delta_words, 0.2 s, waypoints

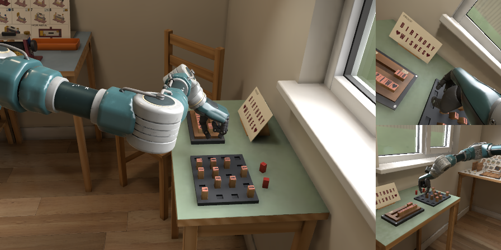R 100 605 913, 3 100 2, 100 -3 8, 10, tips 15 29 124, 15 65 126, 6 44 70, -10 41 64, -22 40 57. Base. Camera 687, 2 53 85, 100 -3 0

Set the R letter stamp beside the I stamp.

R right 1 down 1 near 58 tipleft 1 open 1t500499501i500499500m500500501r500500501l500500501 B500500500
